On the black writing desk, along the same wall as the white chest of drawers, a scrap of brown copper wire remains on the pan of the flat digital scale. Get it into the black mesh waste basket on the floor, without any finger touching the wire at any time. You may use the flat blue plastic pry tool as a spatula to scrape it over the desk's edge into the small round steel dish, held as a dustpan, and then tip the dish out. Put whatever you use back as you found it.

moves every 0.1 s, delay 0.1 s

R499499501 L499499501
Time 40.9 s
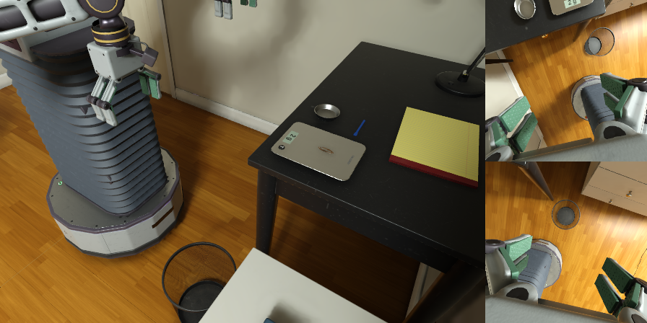C543 R445600393499600500445500416112e350555365 L501578483499600500446500416112e483535581

R503498506499499498500 L506499499499500499500
R509496514498497495500 L517501495498500496497
R516495525497496491500 L531503491496500493500
R523494535496494488497 L543505487494500492500
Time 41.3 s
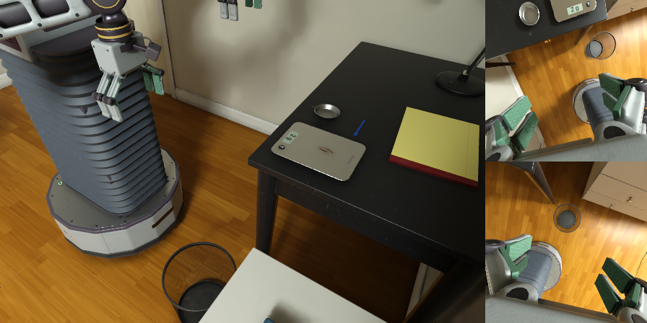C543 R448599397505600498447501415112e351555365 L507579481503600498446500416109e484536580

R527493541496493487500 L549505486493500490500e503503490
R528492541496493486500 L551505486493500489496e503502489
R527492541496493485500 L551504485493500489500e503504488
R527492541495492485500 L550505485493501489500e504506486
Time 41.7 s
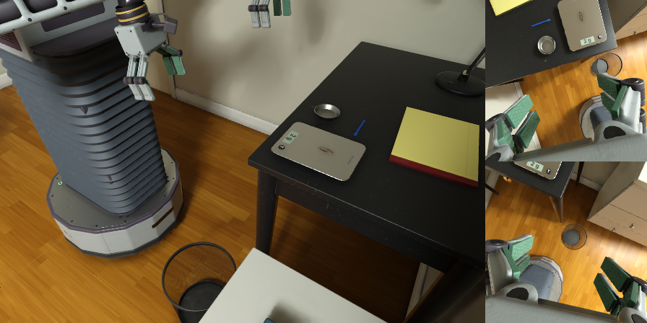C543 R460597414525597493457505410109e359555368 L529582475517598489446500416105e485537577

R527493541495492485500 L550505485493501488500e504507485
R528492541496493485496 L550504485492500488497e504507484
R527492541496493485500 L548504485493500489500e504507481
R527491541496492485495 L546503486493500490500e504507480
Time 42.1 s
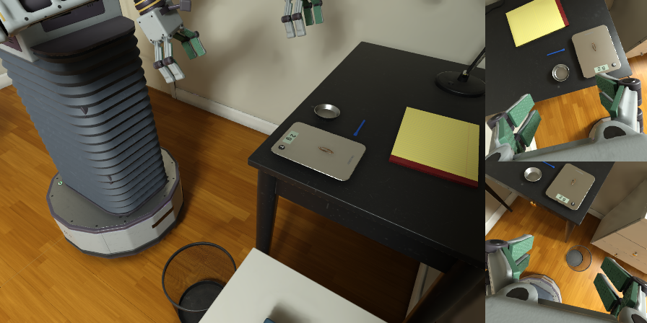C543 R473594432546588490469506405107e370554372 L551585469532593479446500416102e486540571

R527492541496492485500 L537502488494500491500
R527493541496493485500 L525502492496500493500
R527492541496493484500 L513500496497500495500
R526492541495493484500 L504498498
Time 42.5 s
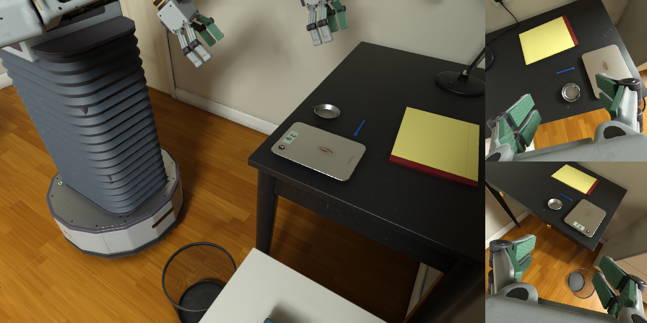C543 R486591450565576491481505402104e382554379 L566587465541587473445500416102e487542565

R525492539495493486500
R524492536496493487497
R519494528497494489500
R512496519498496492500
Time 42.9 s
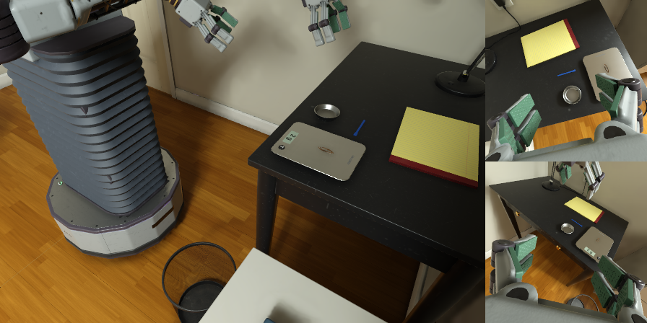C543 R498588467579561494492501400101e393555388 L567587464542587472445500416102e488543565

R506497510499498495500
hold
hold
hold
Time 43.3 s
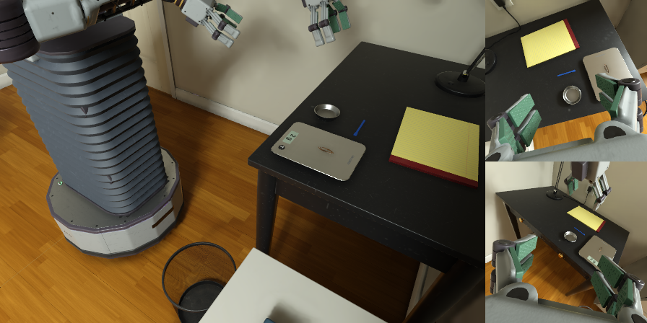C543 R500588471583556495494500400101e396555392 L567587464542586472445500416102e488543565

R499498500
L498497500
R498497500 L497496500
hold
R498497499
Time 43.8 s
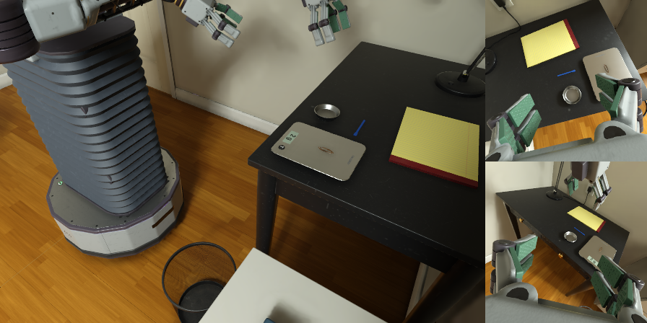C543 R500588471583556495494500400101e396555392 L567587464542586472445500416102e487542565

hold
hold
hold
R498501500 L498501500
R498506500e500510500 L498506500e500509495
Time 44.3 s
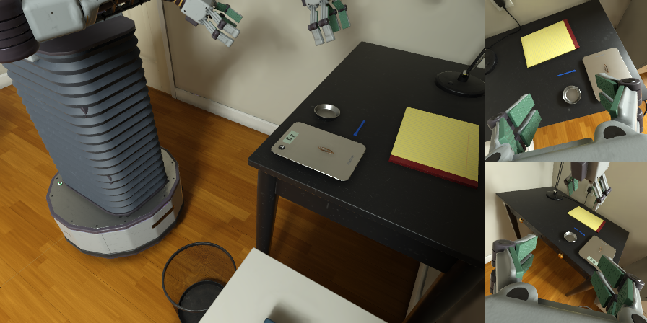C543 R500587471583556495494500400101e396555392 L566587464542586472445500416102e487542565

R499513500e500517500 L499512500e500516495
R499519500e500522500 L499518500e501522495
R499521500e500522500 L499520500e501522496
R498523500e500523500 L498523500e501523496
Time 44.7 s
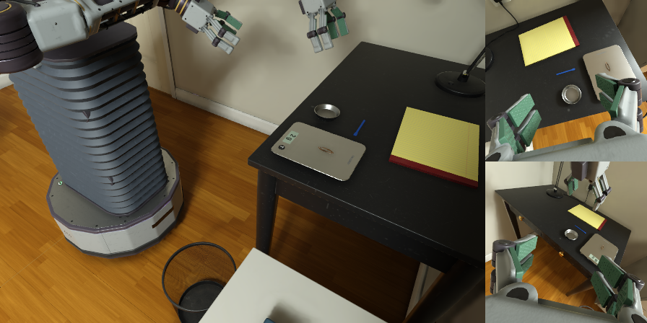C543 R500594471583556495494500400101e396561392 L567593464542587472445500416102e488548565

R498521500e500523500 L498521500e501523496
R499516499e500519500 L498516500e500519495
R499516499e500519500 L498516500e500519495
R498520500e500523500 L498519500e500523495
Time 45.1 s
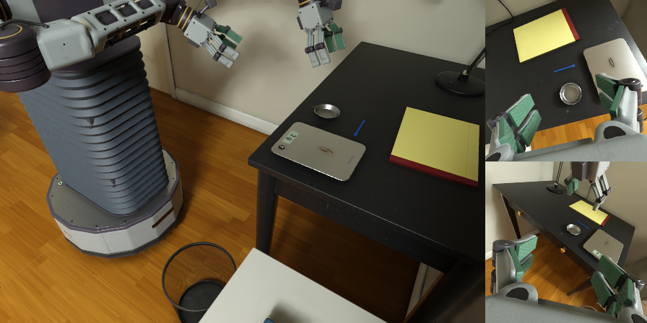C543 R500603471583556495494500400101e396570392 L566603464542587472445500416102e488557565

R499520500e500524500 L499520500e501525495
R499519500e500522500 L499519500e501524495
R499520500e500522500 L499520500e501523495
R498519500e500522500 L498519500e500522495
